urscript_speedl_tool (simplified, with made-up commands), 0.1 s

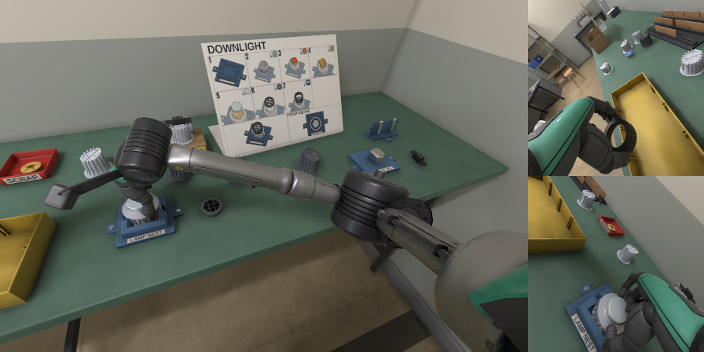R -232 382 305, -2 100 2, -74 -3 67, 31, tips 16 14 107, 17 77 107, 6 44 66, -10 41 58, -22 41 53. L -470 282 158, 0 100 0, 92 0 40, 50, tips 15 -13 124, 24 -78 126, 6 -79 125, -10 -43 56, -22 -42 51. Base. Camera 1285, 4 69 73, 100 -5 0

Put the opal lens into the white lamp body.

right: speedl(in_tool([0.000, 0.000, 0.000, 0.00, 0.00, 0.00]), a=5)
right: rq_move(174)
right: set_thumb([0.000, 0.000, 0.000])
right: set_index([0.000, 0.000, 0.000])
right: set_middle([0.000, 0.000, 0.015])
right: set_ring([0.000, 0.000, 0.000])
right: set_little([0.000, 0.000, 0.011])
left: speedl(in_tool([0.000, 0.000, 0.000, 0.00, 0.00, 0.00]), a=5)
left: rq_move(161)
left: set_thumb([0.000, 0.000, 0.000])
left: set_index([0.000, 0.000, 0.000])
left: set_middle([0.000, 0.000, 0.000])
left: set_ring([0.000, 0.000, 0.000])
left: set_little([0.000, 0.000, 0.000])
set_base([0.000, 0.000, 0.00])
